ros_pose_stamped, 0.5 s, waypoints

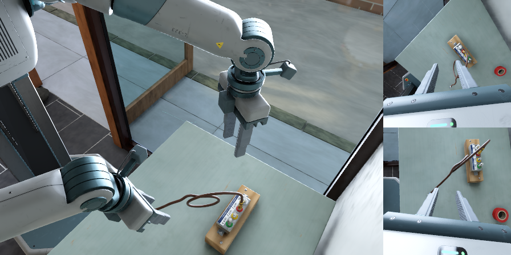R 666 50 934, 6 42 -91, 99 -13 1, 49. L 725 260 1040, 0 0 -100, 88 -47 0, 50. Camera 931 -133 1567, -44 51 -74, 75 66 1
right_pose: {position: {x: 0.6664, y: 0.0501, z: 0.9342}, orientation: {x: -0.732, y: -0.646, z: -0.164, w: 0.140}}
right_gripper: {position: 0.0490}
left_pose: {position: {x: 0.7252, y: 0.2603, z: 1.0404}, orientation: {x: -0.858, y: -0.514, z: -0.001, w: 0.001}}
left_gripper: {position: 0.0499}

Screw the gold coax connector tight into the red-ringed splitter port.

right_pose: {position: {x: 0.6624, y: 0.0482, z: 0.9387}, orientation: {x: -0.732, y: -0.647, z: -0.161, w: 0.142}}
left_pose: {position: {x: 0.7258, y: 0.2605, z: 1.0398}, orientation: {x: -0.858, y: -0.514, z: -0.001, w: 0.001}}
